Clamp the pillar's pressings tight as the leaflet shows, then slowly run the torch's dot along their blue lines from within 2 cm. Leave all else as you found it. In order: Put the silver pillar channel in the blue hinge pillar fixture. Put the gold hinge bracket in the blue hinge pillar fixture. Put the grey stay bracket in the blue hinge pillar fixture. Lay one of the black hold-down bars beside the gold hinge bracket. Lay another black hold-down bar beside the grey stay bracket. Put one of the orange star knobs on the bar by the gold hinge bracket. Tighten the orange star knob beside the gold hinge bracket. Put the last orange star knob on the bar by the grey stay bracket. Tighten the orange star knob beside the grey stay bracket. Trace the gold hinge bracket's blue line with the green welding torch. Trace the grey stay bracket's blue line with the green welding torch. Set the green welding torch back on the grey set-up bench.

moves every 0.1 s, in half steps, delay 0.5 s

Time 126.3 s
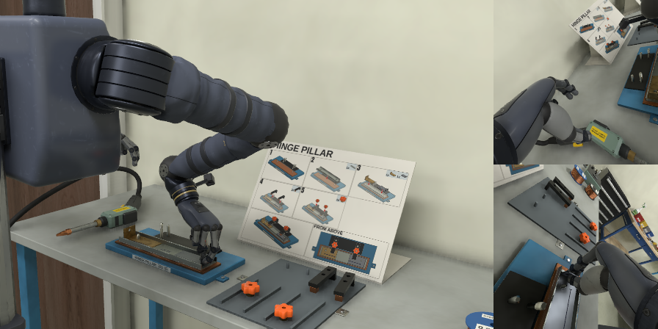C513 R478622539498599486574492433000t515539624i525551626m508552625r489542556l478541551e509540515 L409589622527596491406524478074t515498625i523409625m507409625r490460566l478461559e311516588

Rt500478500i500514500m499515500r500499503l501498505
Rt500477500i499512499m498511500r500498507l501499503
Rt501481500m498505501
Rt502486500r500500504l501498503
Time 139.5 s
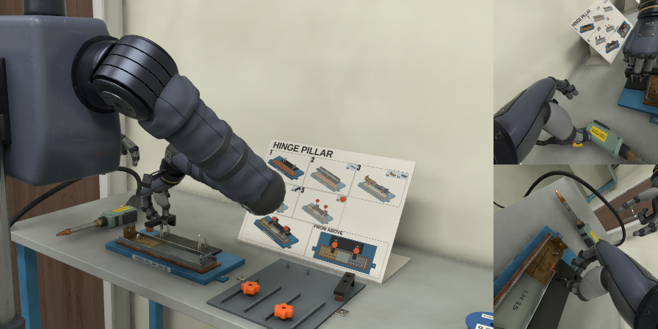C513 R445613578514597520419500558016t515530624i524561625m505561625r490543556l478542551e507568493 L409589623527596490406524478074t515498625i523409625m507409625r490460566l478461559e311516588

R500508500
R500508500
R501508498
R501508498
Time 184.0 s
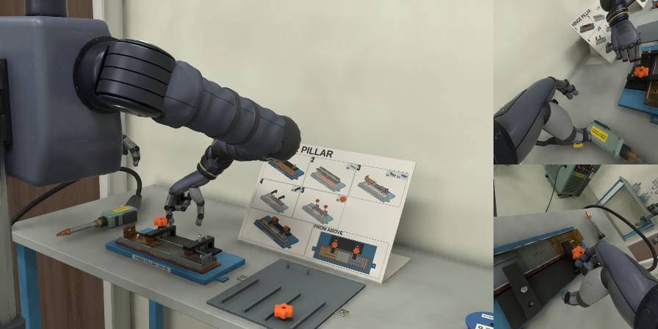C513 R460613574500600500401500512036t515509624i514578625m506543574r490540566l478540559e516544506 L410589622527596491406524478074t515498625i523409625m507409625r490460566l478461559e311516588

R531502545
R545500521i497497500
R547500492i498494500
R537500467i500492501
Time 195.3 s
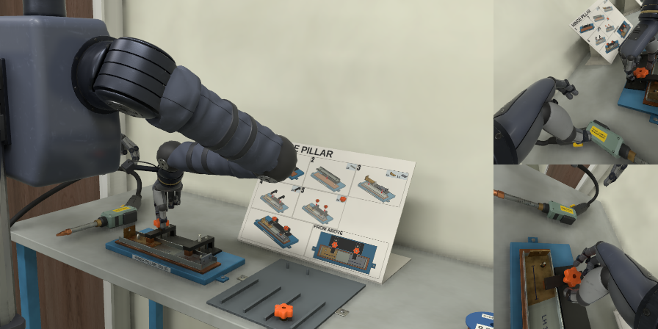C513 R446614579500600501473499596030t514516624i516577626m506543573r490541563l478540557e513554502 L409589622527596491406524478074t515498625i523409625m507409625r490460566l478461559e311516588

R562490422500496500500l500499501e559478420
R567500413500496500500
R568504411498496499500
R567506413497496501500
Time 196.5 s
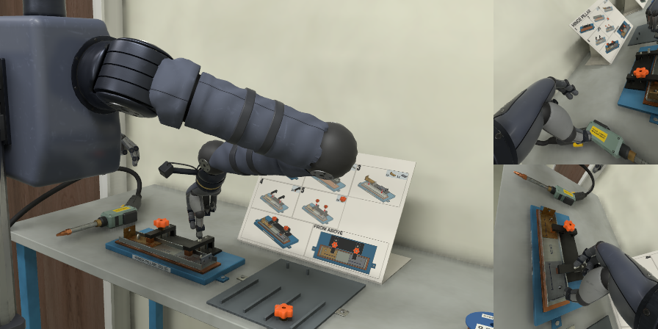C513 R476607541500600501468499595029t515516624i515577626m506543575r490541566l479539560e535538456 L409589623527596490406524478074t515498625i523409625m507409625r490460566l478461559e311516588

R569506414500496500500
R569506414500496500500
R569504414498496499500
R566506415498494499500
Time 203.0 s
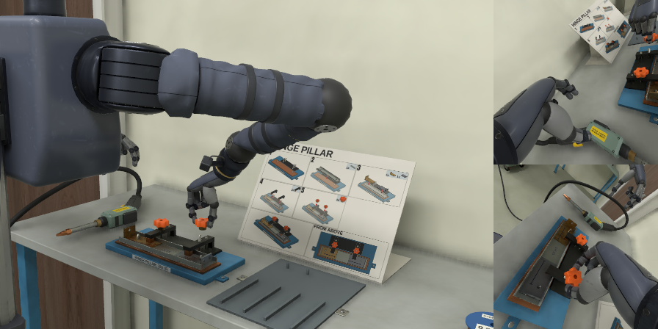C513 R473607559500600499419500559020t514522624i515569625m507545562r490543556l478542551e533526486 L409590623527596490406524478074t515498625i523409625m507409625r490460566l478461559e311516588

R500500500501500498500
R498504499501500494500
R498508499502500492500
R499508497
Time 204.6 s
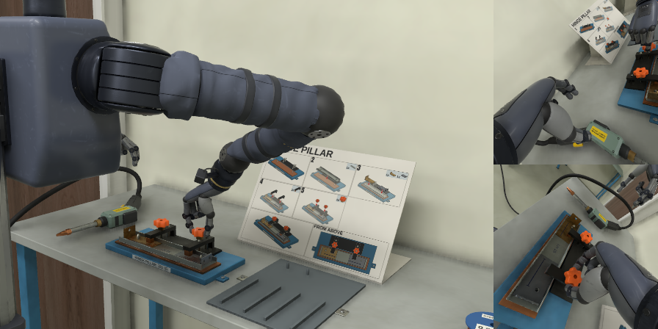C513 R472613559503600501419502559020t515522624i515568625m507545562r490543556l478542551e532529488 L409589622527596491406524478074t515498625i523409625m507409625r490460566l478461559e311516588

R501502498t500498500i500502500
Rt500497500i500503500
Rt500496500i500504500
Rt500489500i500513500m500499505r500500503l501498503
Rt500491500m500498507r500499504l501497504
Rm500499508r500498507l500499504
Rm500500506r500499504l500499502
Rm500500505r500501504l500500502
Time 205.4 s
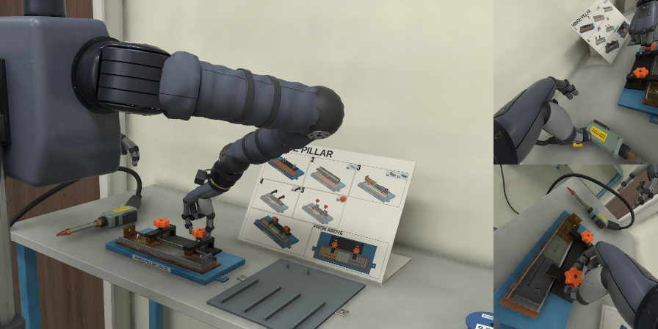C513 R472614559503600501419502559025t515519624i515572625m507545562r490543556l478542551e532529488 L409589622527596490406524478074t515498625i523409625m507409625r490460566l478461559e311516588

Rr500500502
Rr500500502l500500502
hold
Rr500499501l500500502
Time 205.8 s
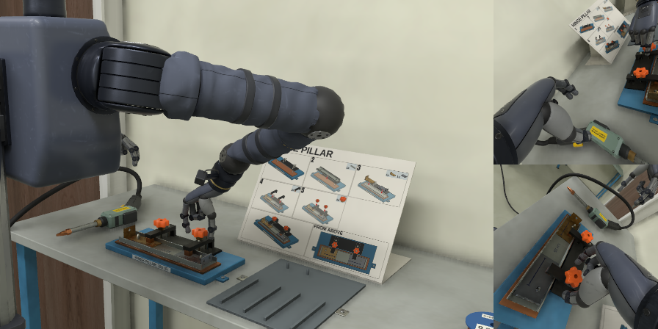C513 R472614559503600501419502559039t515510624i515584625m507543570r490541561l478540555e532529488 L409589622527596491406524478074t515498625i523409625m507409625r490460566l478461559e311516588

Rr500499501l501500502
Rr500499501
hold
R499500497
R497498483499500502500
R498494465497500505500
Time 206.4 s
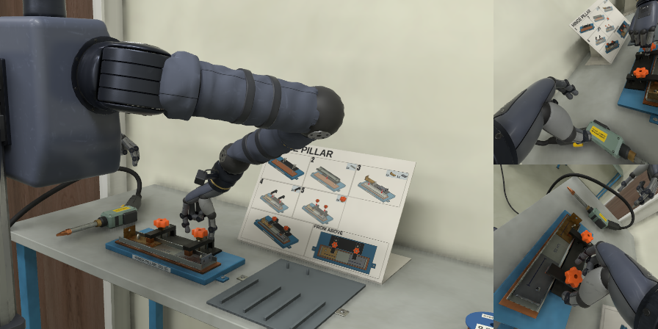C513 R472614559503600501419502559040t515509624i515584625m507543574r490540566l479540559e532529488 L409589622527596491406524478074t515498625i523409625m507409625r490460566l478461559e311516588

R508496459
R519498463
R521500481
R517500502e503494495
R511500526
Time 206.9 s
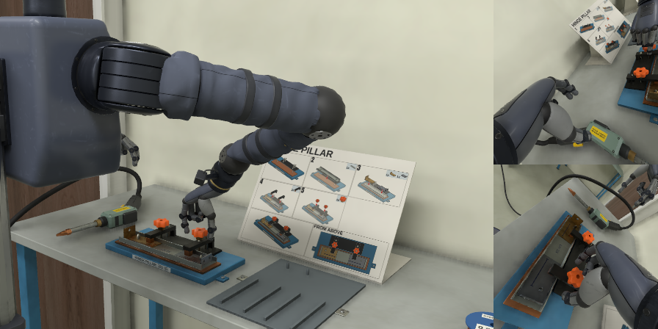C513 R472613555502600500419501559040t515509624i515584625m507543574r490540566l479540559e533529485 L409589623527596490406524478074t515498625i523409625m507409625r490460566l478461559e311516588

R512500542
R528500541
R544502527i498495500
R551502501i498492500
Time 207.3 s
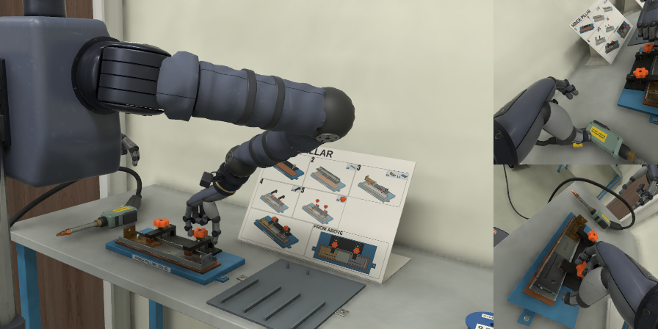C513 R476613551501600500419501559040t515509624i515585625m507543574r490540566l479540559e534529480 L409589622527596491406524478074t515498625i523409625m507409625r490460566l478461559e311516588

R546500476500502500500i499489500
R524502458i501488501
R499502450i503489501e511488465
R475502456e507486481
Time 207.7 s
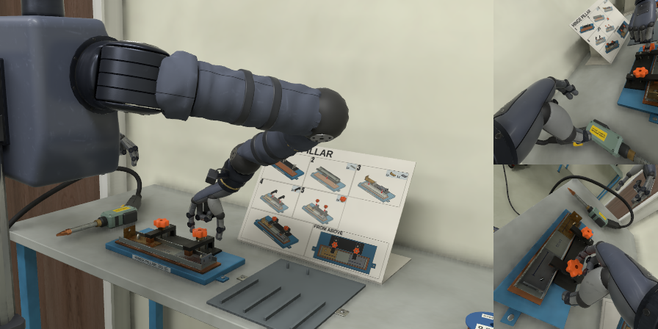C513 R480613558501600499419501558044t515509624i515592625m507543574r490540566l479540559e533530483 L409590623527596490406524478074t515498625i523409625m507409625r490460566l478461559e311516588

R459500475i502500500
R456500502i500504500
R461500523i500506500
R480500539i499510500
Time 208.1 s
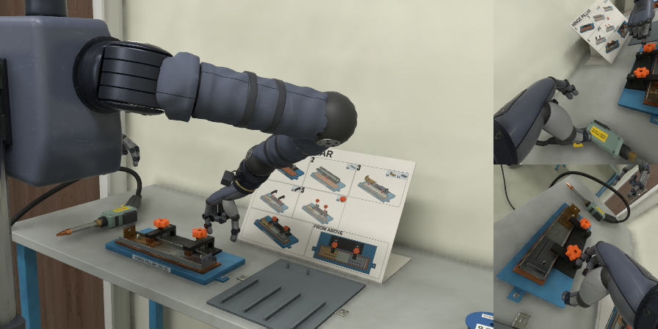C513 R486613552501600500420501560037t515509624i514579625m507543574r490540566l479540559e535530475 L410589622527596490406524478074t515498625i523409625m507409625r490460566l478461559e311516588

R501500550i498512500
R527500548i497513500
R547502535
R551502506i497497500e506500480
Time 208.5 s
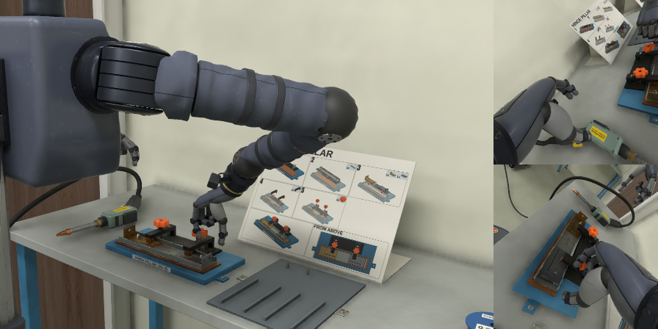C513 R477613550501600499419501559035t515509624i517575625m507543574r490540566l479540559e535529478 L409589622527596491406524478074t515498625i523409625m507409625r490460566l478461559e311516588

R545502478i497494500e511496465
R526500457i499491500e513490462
R501500449500500500500i502489501
R472502454i503490501
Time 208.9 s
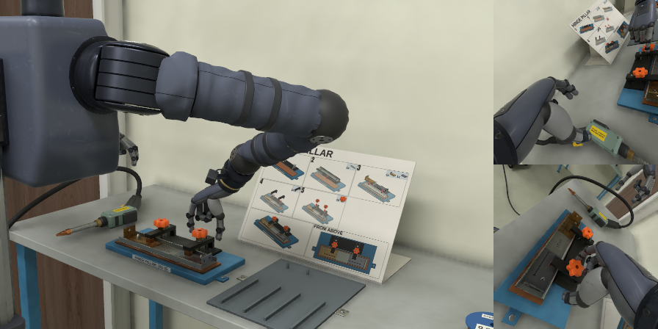C513 R480613558501600499419501558044t515509624i516593625m507543574r490540566l479540559e533531482 L409589623527596490406525478074t515498625i523409625m507409625r490460566l478461559e311516588

R454502467i502496500
R452500498i502502500
R457502523i501505500
R477502540i500508501
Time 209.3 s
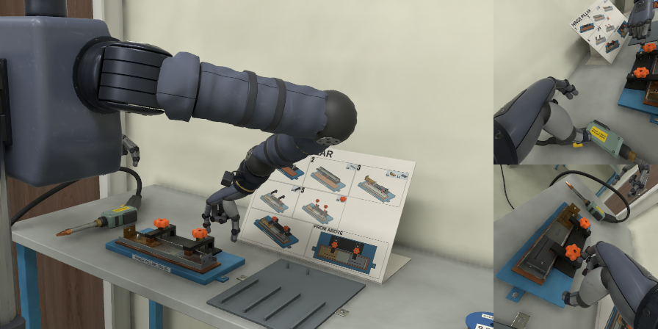C513 R487613553501600500420500560040t515509624i513584625m507543574r490540566l479540559e536529475 L410589623527596490406524478074t515498625i523409625m507409625r490460566l478461559e311516588

R501500550i499511501
R527500548i498512500
R550502534i496505499
R552502504i497498500e506500480
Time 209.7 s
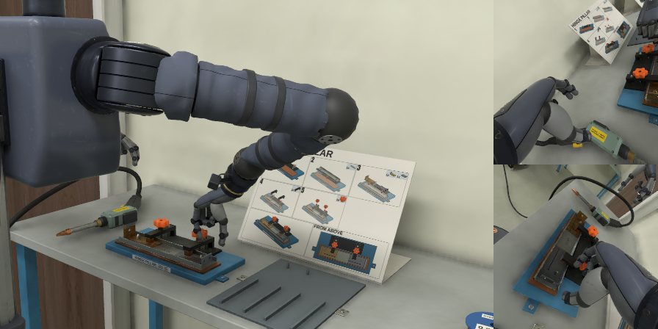C513 R477613549501600500419501559035t515509624i516575625m507543574r490540566l479540559e535529478 L409589622527596491406524478074t515498625i523409625m507409625r490460566l478461559e311516588

R545502478i497493501e510496467
R527500460i499490501e512492463
R503500450i502487501
R475502451i503488501
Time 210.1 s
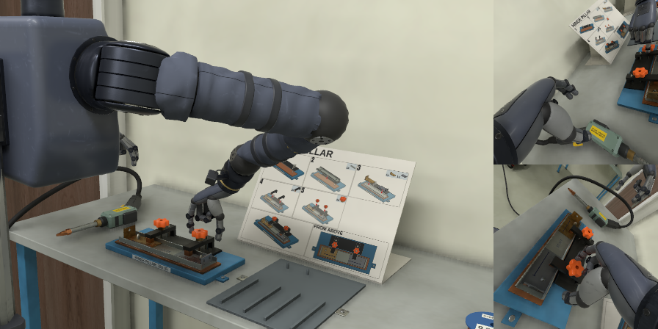C513 R479613558500600500419501558044t515509624i516593625m507543574r490540566l479540559e533531482 L409589623527596490406524478074t515498625i523409625m507409625r490460566l478461559e311516588

R453504465i503494500
R450500497i502501500
R458502521i501504500
R479502541i500507501
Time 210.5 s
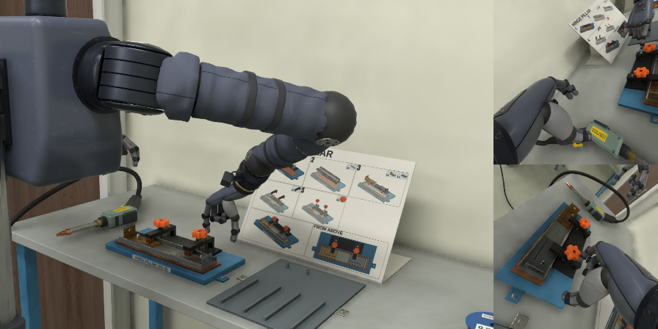C513 R487613553501600501420500560040t515509624i512585625m507543574r490540566l479540559e536530475 L410590623527596490406524478074t515498625i523409625m507409625r490460566l478461559e311516588

R501500550i499510501e489504535
R528498546i498511500e493500523
R550502534i497505499
R554502505i498497500
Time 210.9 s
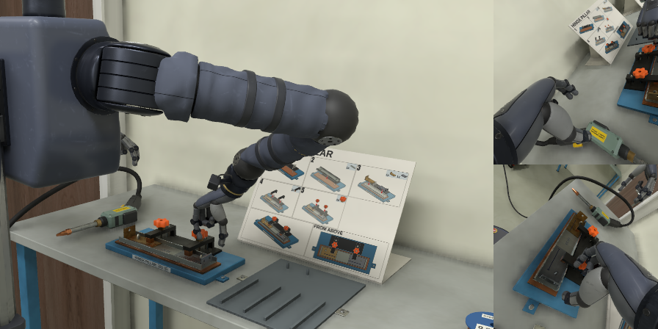C513 R477614549501600500419501559035t515509624i517575625m507543574r490540566l479540559e535530478 L409589622527596491406524478074t515498625i523409625m507409625r490460566l478461559e311516588

R548502477i497493500
R526502457i498489501
R502500447i501487501
R475502451i503488501
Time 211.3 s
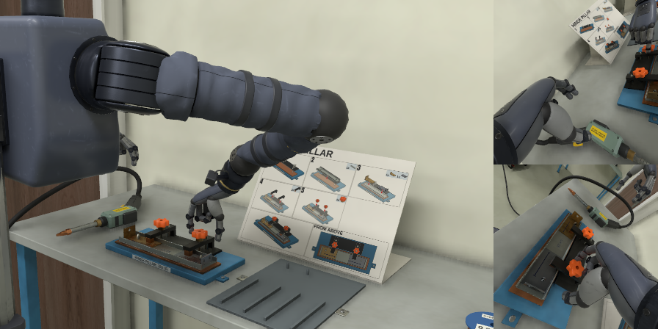C513 R479614558500600500419501558044t515509624i517593625m507543574r490540566l479540559e533531483 L409589623527596491406524478074t515498625i523409625m507409625r490460566l478461559e311516588

R454504467
R452500498i502501500e495492527
R460500522i501504500
R479500541i500507500
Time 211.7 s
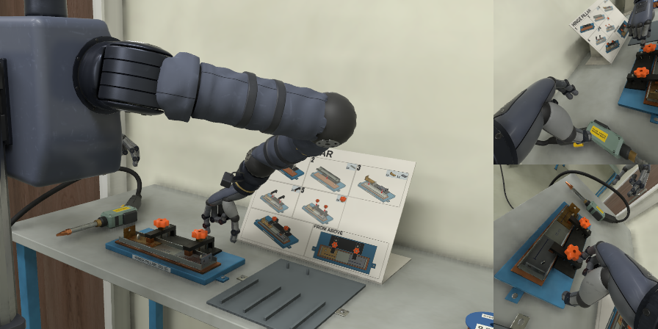C513 R486613553501600501420500560040t515509624i513584625m507543574r490540566l479540559e535530475 L410589623527596490406524478074t515498625i523409625m507409625r490460566l478461559e311516588

R501500550i499510501
R529500549i498512501
R552502535i497505500
R554502505
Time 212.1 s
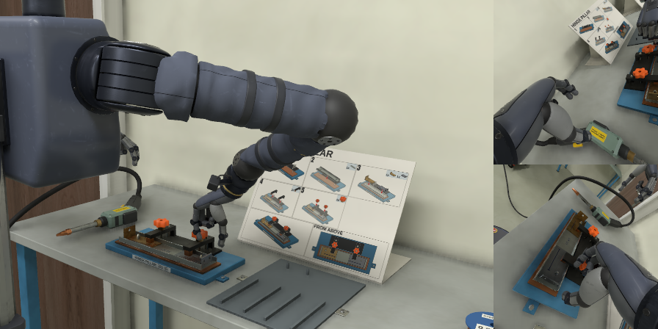C513 R477614550501600499419501559035t515509624i516574625m507543574r490540566l479540559e535529478 L409589622527596491406524478074t515498625i523409625m507409625r490460566l478461559e311516588

R548502477i497493500
R529500456i498490500
R506500445i501488501e512486463
R491502448i503490501
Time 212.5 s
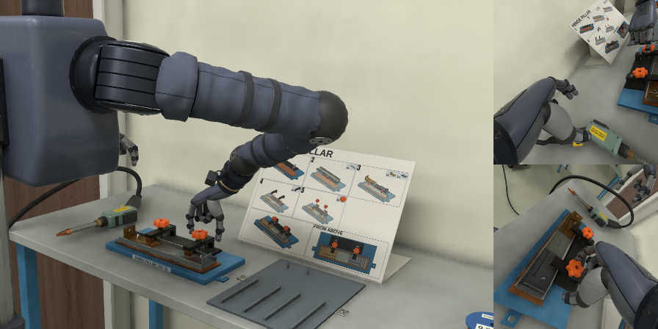C513 R479614558500600500419501558044t515509624i517592625m507543574r490540566l479540559e533532483 L409589623527596490406524478074t515498625i523409625m507409625r490460566l478461559e311516588

R482502460i502496500
R472500476i501500500
R456500489i500503500
R448500514i500504500
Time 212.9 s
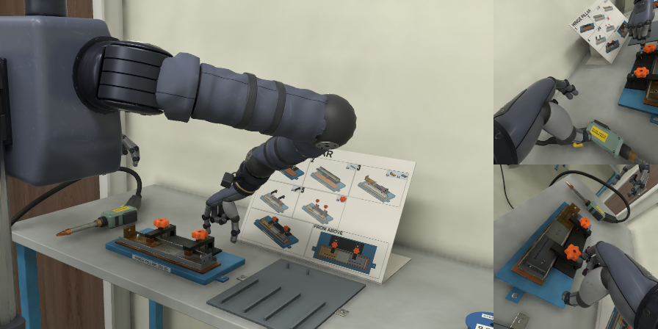C513 R487614552501600500420500560040t515509624i513584625m507543574r490540566l479540559e535530475 L410589623527596490406524478074t515498625i523409625m507409625r490460566l478461559e311516588

R450500537
R468502558
R490502567e480506557
R501500546
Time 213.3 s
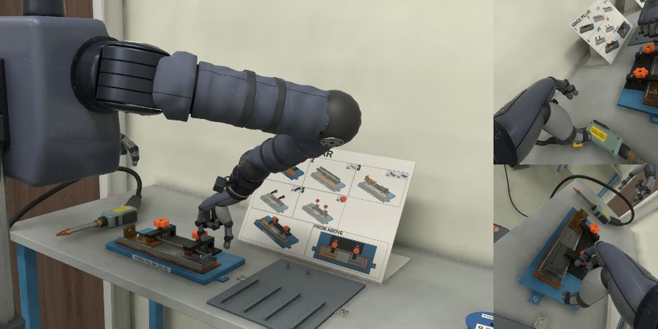C513 R480614546501600500419501559039t515509624i515582625m507543574r490540566l479540559e536529473 L409589622527596491406524478074t515498625i523409625m507409625r490460566l478461559e311516588

R503500517
hold
hold
hold
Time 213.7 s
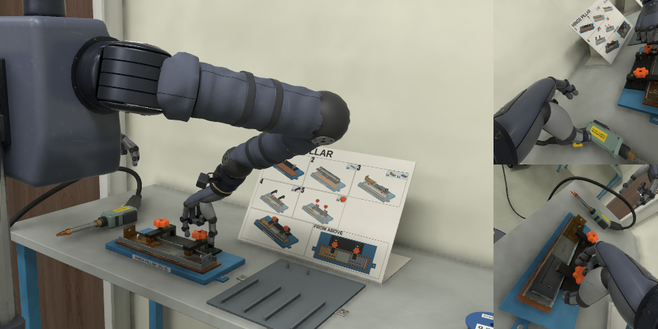C513 R473614557501600499419501559040t515509624i515584625m507543574r490540566l479540559e532531486 L409589623527596491406524478074t515498625i523409625m507409625r490460566l478461559e311516588

hold
R500500500500474500500t500506500i500495500
R498498499500448500500
R497498501501438503500i500495500
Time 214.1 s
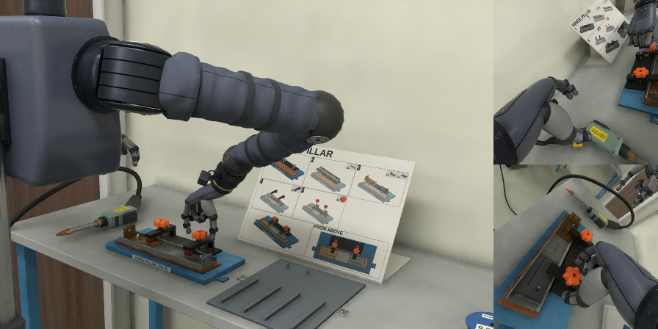C513 R473614559501600500419501559040t515509624i515584625m507543574r490540566l479540559e531531487 L409589622527596491406524478074t515498625i523409625m507409625r490460566l478461559e311516588

R499498502501442503500t500504500i500496500
R500500500500464500500i501495500
R500500500t500501500i500498500
R500500500500498500500t501504500i501495500
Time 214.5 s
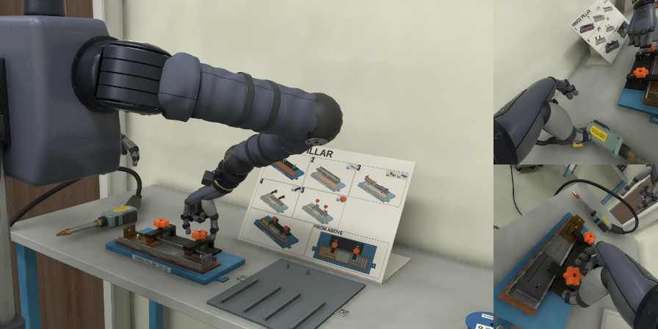C513 R473614559501600500410501543034t515513624i515581625m507543574r490540566l479540559e530534488 L409589622527596491406524478074t515498625i523409625m507409625r490460566l478461559e311516588

Rt501500500i500501500
hold
Rt500503500i500496500
Ri500495500
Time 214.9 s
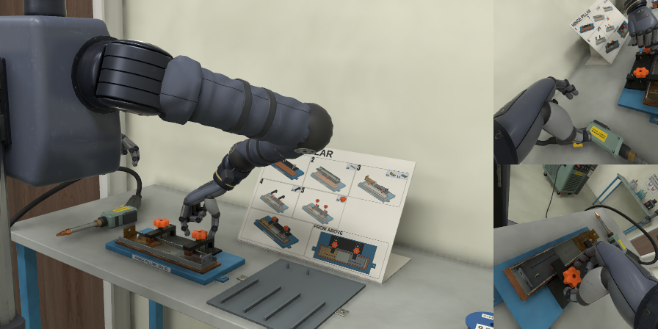C513 R473614559500600500401500516028t515517624i515576625m507543574r490540566l479540559e528537492 L409589623527596490406524478074t515498625i523409625m507409625r490460566l478461559e311516588

Rt500505500i500495500
Rt500499500i500495500
hold
Rt500506499i500495499
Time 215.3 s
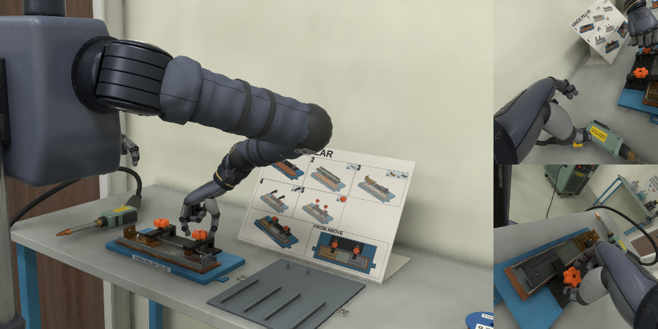C513 R473614559500600500401500516026t516518624i515575625m507543574r490540566l479540559e527537492 L409589622527596491406524478074t515498625i523409625m507409625r490460566l478461559e311516588

Rt501518496i502484495m500500497r500501498l500500498
Rt502529492i504474490r500500497
Rt502531491i504471489m500500497r500500497l501500497
R501498498i504471489m500500497r500500497
Rt503531490m500500497r500500497l501501498
Rm500500497r500500497l500500498
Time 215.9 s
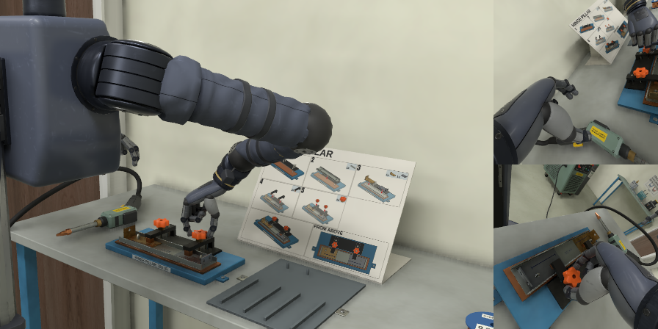C513 R472614559500600500401500516021t515521624i515569625m507543573r490540565l479540559e527537492 L409589622527596490406524478074t515498625i523409625m507409625r490460566l478461559e311516588

Rt502523494i504478493m500500497r500500497l500500498
Rt501514497i502486496m500500497l500500498
Rt501513498i502487497m500500497r500501497l500501498
R500500500500512500500m500500497l500501498
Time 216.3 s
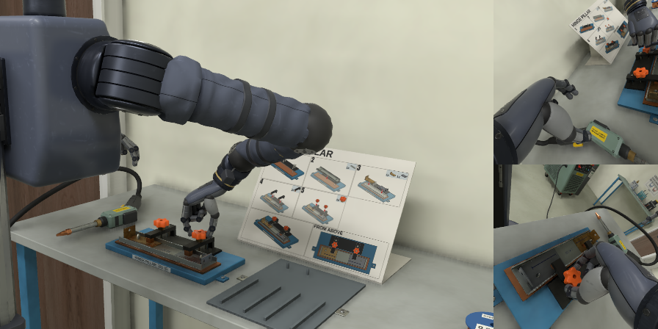C513 R472614559500600500401500516019t515522624i515568625m507544569r490540561l479540556e528537492 L409589622527596491406524478074t515498625i523409625m507409625r490460566l478461559e311516588

R500500500500534500500m500501498l500501498e513484484
R500500500500548500500t501514497i502486497r499501499
R502500501500552500500
R503500499500552500500t502515496i502485496m500501499r500501499
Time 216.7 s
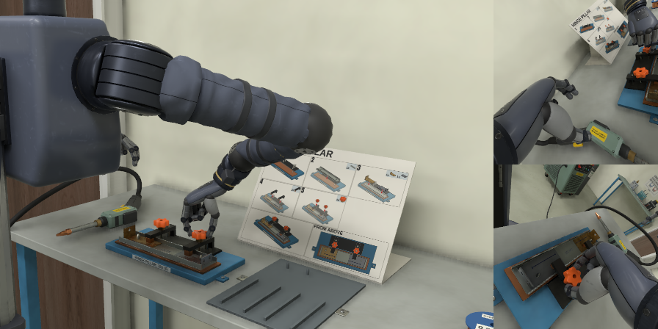C513 R473614559500600500401500516020t515522624i515569625m507544565r490540558l479540553e528537492 L409589622527596491406524478074t515498625i523409625m507409625r490460566l478461559e311516588

R501500498500552500500t502516496i502483495r500502499
R501500498500552500500e507482490
R499500497500552500500t503519495i503480494e506514476
R499500497500552500500t503521495i503478494
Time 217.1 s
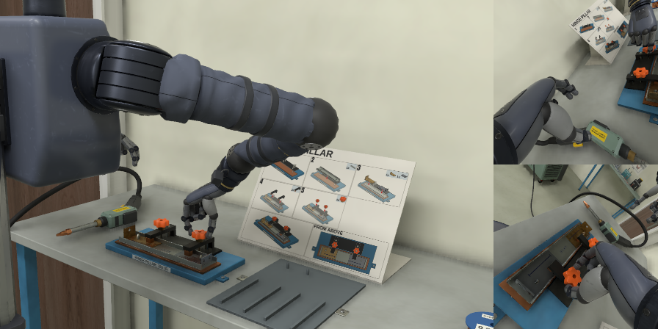C513 R473614559500600500411500546020t514522624i515569625m507544563r490542557l478541551e530534488 L409589622527596490406524478074t515498625i523409625m507409625r490460566l478461559e311516588

R501500498500552500500t504524493i504476492
R501500498500552500500t506527492i505473490
R501500498500554500500t506530491i505470489
R501500498500554500500
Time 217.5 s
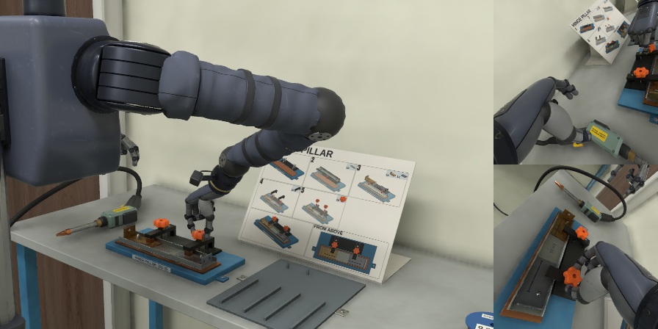C513 R472614559500600500435500576020t513522624i515569625m507545562r490543556l478541551e532531485 L409589623527596490406524478074t515498625i523409625m507409625r490460566l478461559e311516588

R501500498499554497500t507530491
R501500498499554497500
R501500498500554500500
R501500498500542500500e480530508
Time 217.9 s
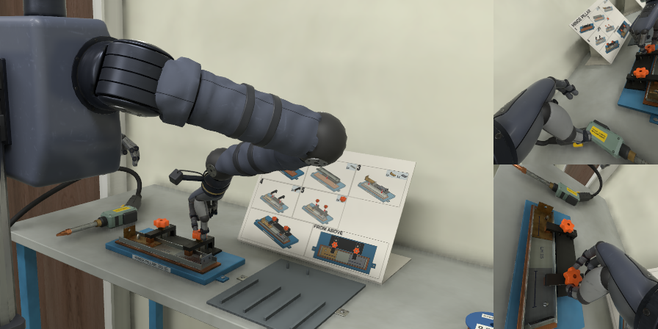C513 R472614559499600500468500595019t512523624i515569625m507545562r490543556l478541551e531543478 L409589623527596490406524478074t515498625i523409625m507409625r490460566l478461559e311516588

R501498498500522500500t510529490
hold
hold
hold
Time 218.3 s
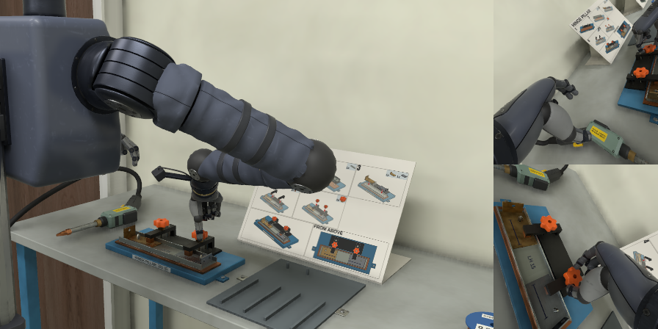C513 R473614559500600500507500600019t511523624i515569625m507545562r490543556l478541551e526554476 L409589623527596490406524478074t515498625i523409625m507409625r490460566l478461559e311516588

R501500498498520499500
R501500498498540499500t512529490
R499500497500548500500
R499500497500548500500e472528524
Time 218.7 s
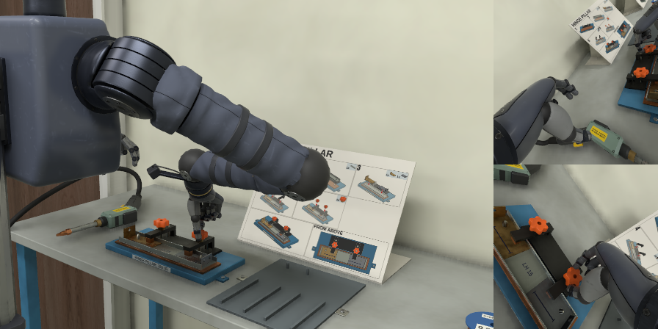C513 R473614559499600501516499599018t511523624i516569625m507545562r490543556l478541551e525555477 L409589623527596490406524478074t515498625i523409625m507409625r490460566l478461559e311516588

R499500497498548499500
R499500497498548499500t513529490i503472489
R499500497498548499500
R497500496498546499500
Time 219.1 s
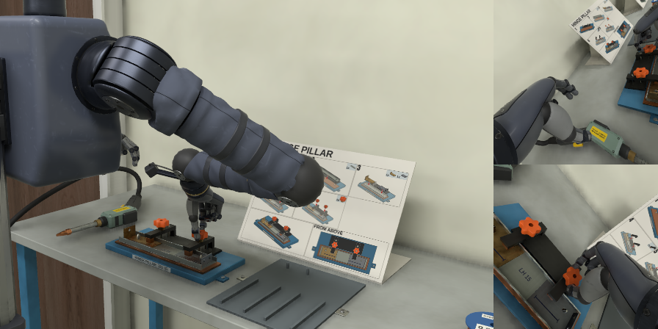C513 R473614559500600501538500593018t511524624i516569625m507545562r490543556l478541551e521560479 L409589623527596490406524478074t515498625i523409625m507409625r490460566l478461559e311516588

R497498496498530499500t516529490
hold
hold
R497500496500502500500
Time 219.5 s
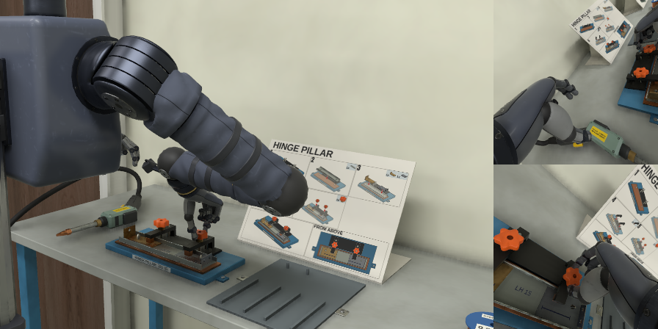C513 R473614559500600501567500574018t510524624i517569625m507545562r490543556l478541551e515566484 L409589623527596490406524478074t515498625i523409625m507409625r490460566l478461559e311516588

Rt518529490
hold
R499500497498504499500
R499500497498514499500
